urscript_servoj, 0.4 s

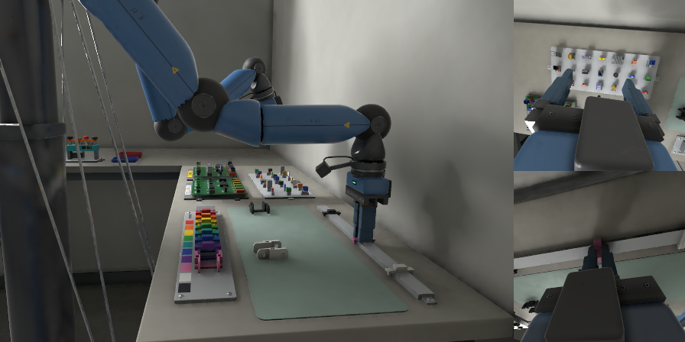R joints -5 31 60 0 -91 -1, 617 -170 20, 0 0 -100, 11 -99 0, 13. L joints 23 8 122 0 -105 -23, 492 391 182, 39 16 -91, 3 -99 -16, 94. Torso joints 761. Base. Camera 368 -916 278, 4 98 -17, 100 -4 2
servoj([-0.0853, 0.5457, 1.0510, -0.0027, -1.5933, -0.0242]) # right
rq_move(221) # right
servoj([0.4026, 0.1378, 2.1297, 0.0005, -1.8338, -0.4024]) # left
rq_move(0) # left
set_torso([0.761])
set_base([0.000, 0.000, 0.0000])

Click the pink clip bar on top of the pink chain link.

servoj([-0.0855, 0.5440, 1.0754, -0.0026, -1.6158, -0.0240]) # right
rq_move(255) # right
set_base([0.000, 0.000, 0.0002])
